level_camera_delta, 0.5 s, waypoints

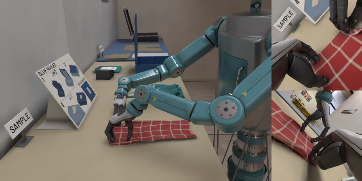R -91 488 929, -15 88 -46, -12 -48 -87, 0, tips 17 45 122, 24 53 124, 5 50 125. L -70 488 803, 0 100 0, 99 0 -15, 44, tips 16 -17 124, 21 -77 125, 4 -76 125. Base. Camera 503, -1 34 94, 100 2 0

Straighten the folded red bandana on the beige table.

R498500505514502497500t502522488i496486493m500491495 L500503498500500499501t500500500i500500500m499500501 B500500500
